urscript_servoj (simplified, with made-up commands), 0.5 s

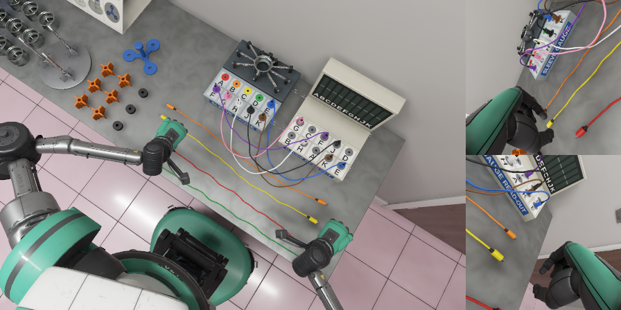R joints 96 79 -119 134 24 -76 67, 403 -334 925, 1 -43 -90, 100 -5 3, 9, tips 15 29 124, 16 64 125, 7 43 75, -10 40 66, -22 39 59. L joints 58 69 -76 136 28 -88 54, 394 252 935, -2 42 -91, -99 10 7, 8, tips 15 -30 124, 15 -64 125, 7 -43 74, -10 -40 66, -22 -39 59. Torso joints 311. Base. Camera 275 -58 1877, 18 12 -98, 54 -84 0
right: servoj([1.6712, 1.3837, -2.0769, 2.3340, 0.4147, -1.3198, 1.1609])
right: rq_move(231)
right: set_thumb([0.015, 0.029, 0.124])
right: set_index([0.016, 0.064, 0.125])
right: set_middle([0.007, 0.043, 0.075])
right: set_ring([-0.010, 0.040, 0.066])
right: set_little([-0.022, 0.039, 0.059])
left: servoj([1.0147, 1.1961, -1.3237, 2.3663, 0.4868, -1.5331, 0.9416])
left: rq_move(233)
left: set_thumb([0.015, -0.030, 0.124])
left: set_index([0.015, -0.064, 0.125])
left: set_middle([0.007, -0.043, 0.074])
left: set_ring([-0.010, -0.040, 0.066])
left: set_little([-0.022, -0.039, 0.059])
set_torso([0.311])
set_base([0.000, 0.000, 0.0000])

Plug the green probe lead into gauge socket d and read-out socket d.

right: servoj([1.4056, 1.2488, -2.1795, 2.4279, 0.0613, -1.7290, 1.2376])
right: rq_move(230)
right: set_thumb([0.016, 0.030, 0.124])
right: set_index([0.015, 0.065, 0.125])
right: set_little([-0.021, 0.039, 0.059])
left: servoj([0.8839, 1.0311, -1.6205, 2.4018, 0.0021, -1.9544, 1.0481])
left: set_middle([0.007, -0.043, 0.073])
left: set_little([-0.021, -0.039, 0.059])
set_torso([0.313])
set_base([0.000, 0.000, 0.0002])
